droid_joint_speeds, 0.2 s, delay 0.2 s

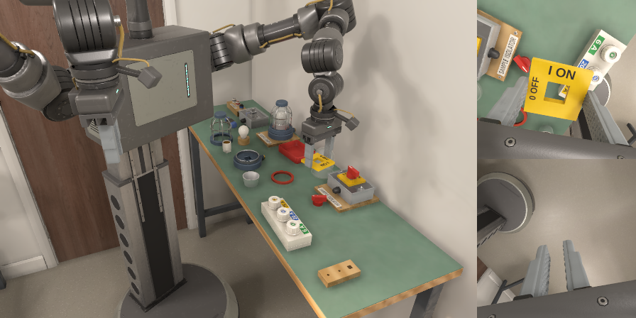R joints 153 39 -125 117 -78 45 107, 418 -309 1290, 0 0 -100, 78 -63 0, 17. L joints 114 33 -115 113 -71 14 -22, 491 239 1071, 0 0 -100, -17 -98 0, 65. Torso joints 813. Base. Camera 950 -546 1585, -61 62 -50, 72 69 -2

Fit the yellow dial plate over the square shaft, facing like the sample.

[-0.01, -0.02, 0.01, -0.01, 0.01, 0.01, 0.02, 0.84, 0.00, 0.02, -0.01, -0.01, 0.00, 0.00, -0.02, 0.46, 0.000, 0.000, 0.000, 0.10]
